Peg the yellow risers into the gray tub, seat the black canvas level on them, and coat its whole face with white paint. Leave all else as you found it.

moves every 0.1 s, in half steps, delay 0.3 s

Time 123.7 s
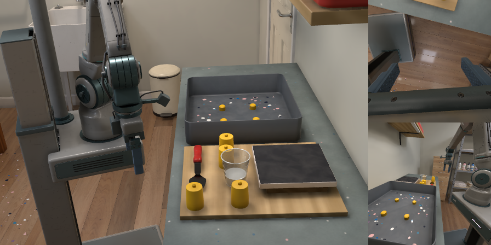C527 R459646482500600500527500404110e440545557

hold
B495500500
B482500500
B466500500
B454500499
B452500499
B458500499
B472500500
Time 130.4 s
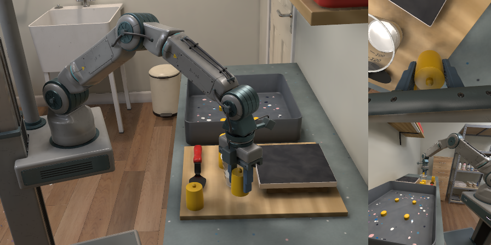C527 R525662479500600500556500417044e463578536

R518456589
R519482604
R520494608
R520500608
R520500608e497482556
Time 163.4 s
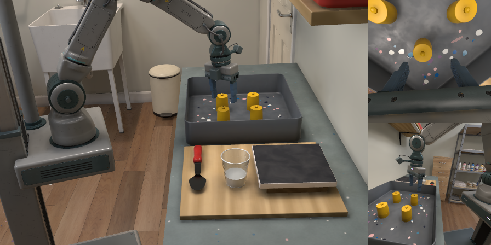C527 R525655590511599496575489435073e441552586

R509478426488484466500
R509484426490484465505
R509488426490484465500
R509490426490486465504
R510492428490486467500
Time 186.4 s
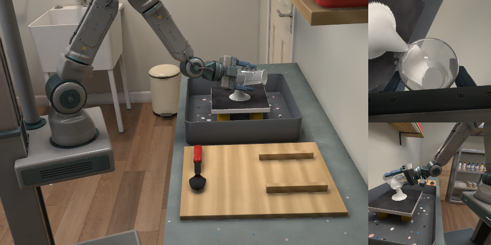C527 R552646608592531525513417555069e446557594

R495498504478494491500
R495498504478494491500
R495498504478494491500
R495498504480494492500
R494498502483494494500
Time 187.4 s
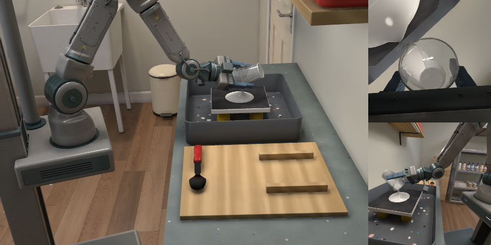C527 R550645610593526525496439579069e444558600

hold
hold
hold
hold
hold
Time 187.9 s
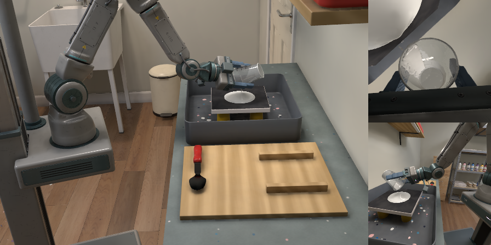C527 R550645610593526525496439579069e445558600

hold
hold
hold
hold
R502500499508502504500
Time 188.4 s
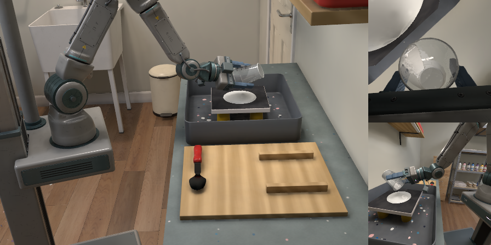C527 R550645610593526525496439579069e444558600

R505500496515506507500
R506500494523510511500
R505502492529510515500
R505502492531512516500
R507502491531512516500
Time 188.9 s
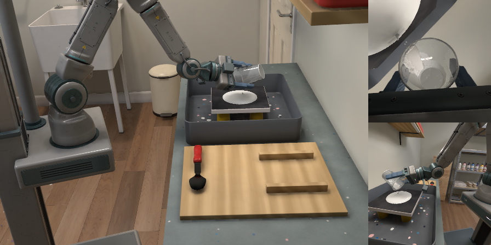C527 R551645609593528524502431572069e445557598

R508500493533512516500
R508500493533512516500
R507502491531512516500
R506502494531512516500
R506500494531512516500
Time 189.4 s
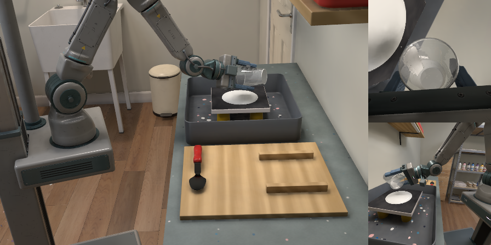C527 R552645607591534523520414547069e445556593

R506498494531512516500
R504496492531514516500
R504496492531516516500
R502494493530516517500
R500496489530516517500
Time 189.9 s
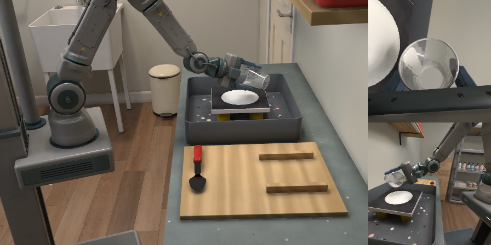C527 R554645605588541523537409517069e445555587

R498496477531518514500
R495496463529522511500
R488496445528524507500
R484498431525528504500
R482498421524530502500
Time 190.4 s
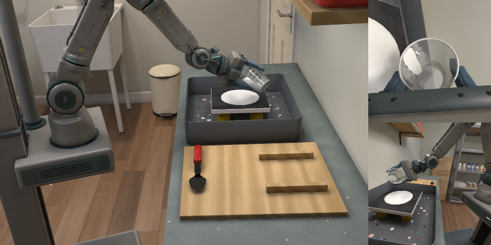C527 R554644600586546521549414484069e444553581

R482500421523530500500
R484500421523528500500
R484500421524528502500
R482500421524530502500
R480500422524530502500
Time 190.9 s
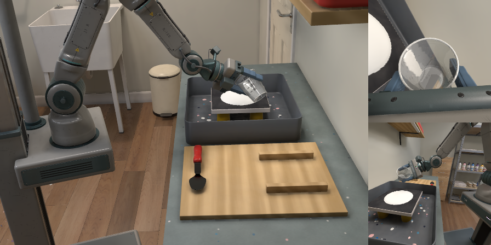C527 R549644580589544508542422453069e440551576

R481500424524530502500
R482500421523530500500
R480500422523530500500
R480502422524530502500
R480500422524528502500
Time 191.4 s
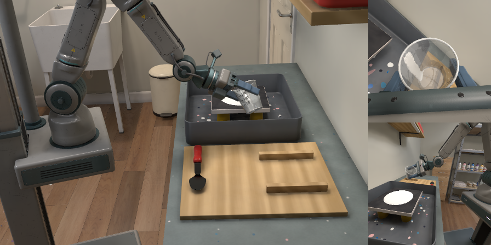C527 R544644559589545493526437427069e437549570

R482500421524528502500
R480502422524530502500
R481506424524530502500
R480512427523530500500
R480518427523530500500
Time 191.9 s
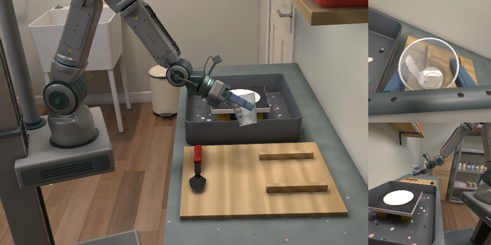C527 R538644538585549480504456410069e434548565

R481526430526530501500e507506468
R482532434526530501500
R482538434524528502500
R481544437524528502500
R481546437524530502500
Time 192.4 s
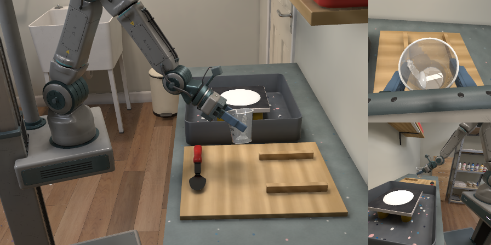C527 R533650519578555469478478405069e436550558

R483546440523528500500
R487552452520524501500
R489558464513518502500
R493550481506510500500
R496536495502502499500
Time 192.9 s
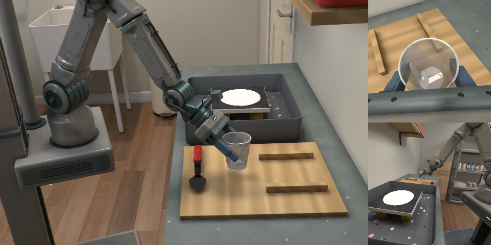C527 R528663503569563464455497411069e442555548

R498520501
hold
hold
hold
R500502500500500500527
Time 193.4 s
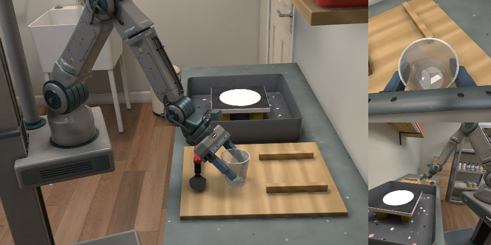C527 R527671501567564463452500412069e446559544

hold
hold
hold
R498496501
R486482507
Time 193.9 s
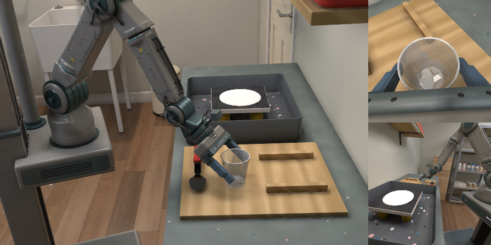C527 R527671501567564463452500413096e446559544

R468464518
R451444529503502501500
R444438533508506504497
R454454532517512505500
R472480527525518506497
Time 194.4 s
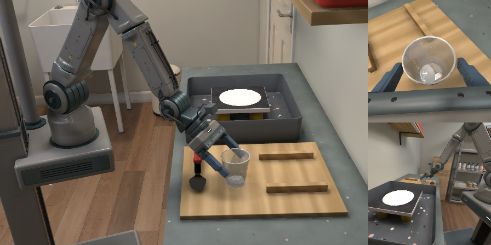C527 R521664504567565463451500413096e439553549

R484496525529522509500
R487500524529522509497
R485500524529522509500
R484500521529522509497
R485498523528522511500
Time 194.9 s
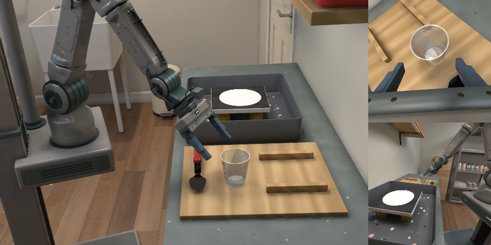C527 R513658512557575468437515424087e429547557

R484500525526524514497
R484500525523526515500
R481502524519528517497
R481502524517528517500
R481502524517528517497
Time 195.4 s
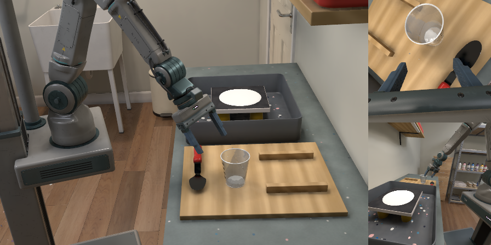C527 R509658518542588477420524445081e430546566

R482502521515528518500
R482502521513530519497
R483502523513530519500
R481502524513530519497
R480502522511530517500
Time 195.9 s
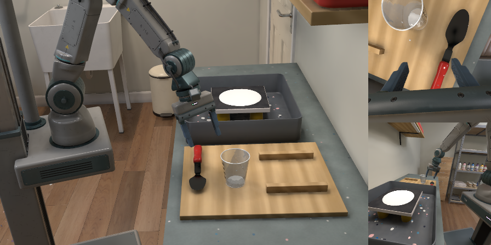C527 R504658524522596482406516472072e434548574

R483504523509530518497
R487502517507526514500
R490502512504520511497
R494500506
R497500503501502502497
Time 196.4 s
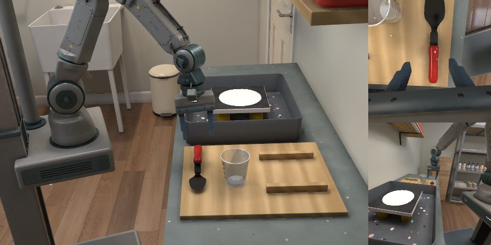C527 R499659530502599488400502499066e439550578

hold
R500500500500500500497
hold
R500504500500500500495
R499524498
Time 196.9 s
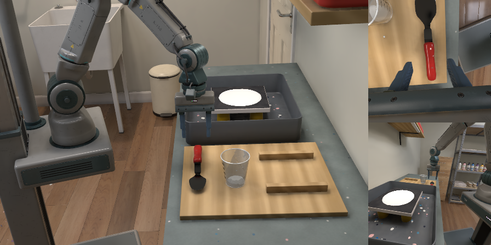C527 R499659531499599488400500504057e439550579

R499548498
R501566496
R500572494
R500568494
R498554494
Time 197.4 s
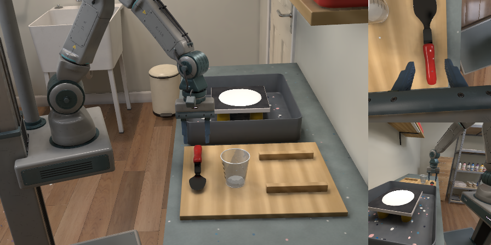C527 R499668531499599488400500504052e445553578

R499532496
R499512498
hold
R500500500
R500500500500500500460
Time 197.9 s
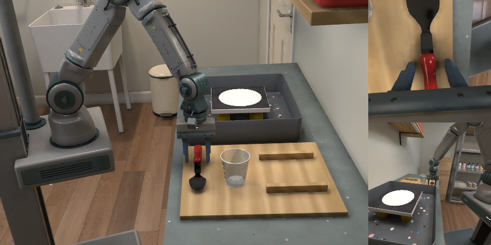C527 R498680529499599488400500504052e452558577

R500500500500500500460
R500500500500500500462
hold
hold
hold
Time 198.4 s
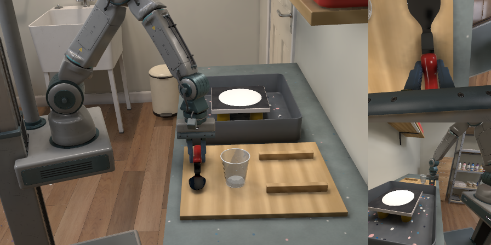C527 R498680529499599488400500504025e452558577

hold
hold
R500476500
R500452500500496500500
R501428502500482500500
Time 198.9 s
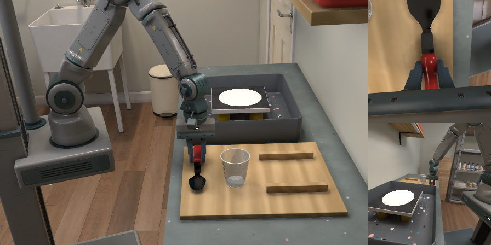C527 R498680529499599488400500504025e452558577

R501420502501470502500
R501420504503466503500
R503428509503466503500
R506440523503464501500
R507456538503462501500
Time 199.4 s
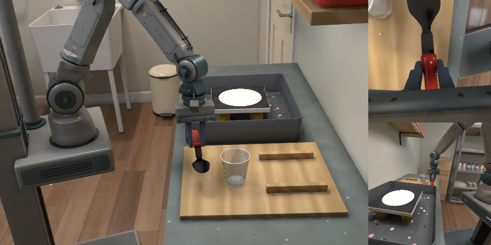C527 R498662530501599489401499485025e440551576

R510470552501464504500
R514482563501464504500
R516492573503464501500
R515498577503464501500
R516500579503464503500
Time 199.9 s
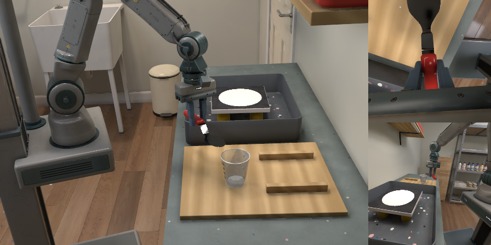C527 R501651541501600491412497453025e432547577

R517500581503464503500
R517500581503464501500
R516500579503464501500
R516500579503464503500
R516502579503464503500
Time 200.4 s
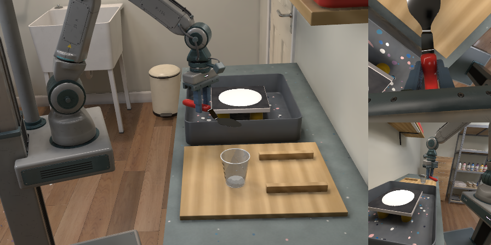C527 R506651562502600494432497427025e431547580

R516502579503464501500
R516502579503464501500
R516506579503462503500
R516510579503462503500
R515512577503464501500
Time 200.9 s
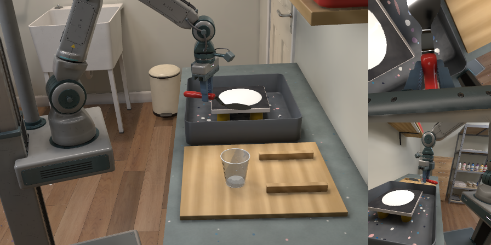C527 R510651583501600497460498408025e434548585

R515512576503466501500
R513510564503472501500
R510508545503480501500
R504504524502488499500
hold
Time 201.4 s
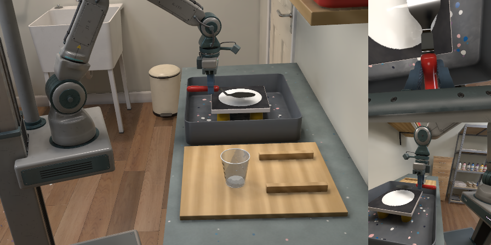C527 R515654603500600499492499400025e439552591

hold
hold
hold
R497512497501502502500
R492526496
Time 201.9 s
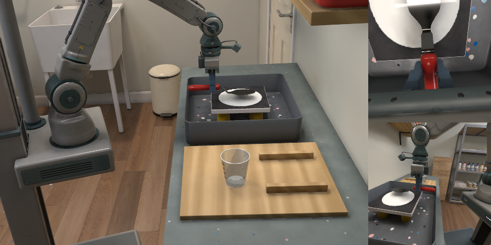C527 R515655606500600500497500400025e440553592

R492532496501502502500
R496526495500502500500
R511516483
R528506471
R540500475
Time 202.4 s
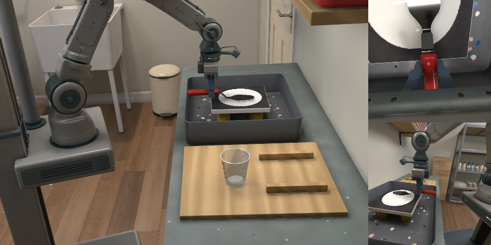C527 R514661605499600500495500400025e442554592

R542498491
R534500524
R527500552
R523500564
R522500566
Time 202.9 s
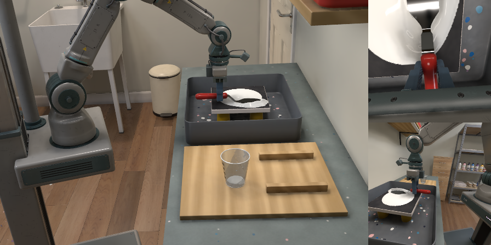C527 R523661603499600500495500400025e448558592

R507500561501500502500
R486500556
R463500550
R449500542
R443500538
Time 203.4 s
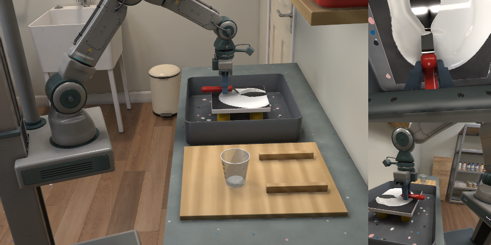C527 R526661619499600500495500400025e451562599

R441500532
R445500507
R449500478
R456500454
R460498444499500504500
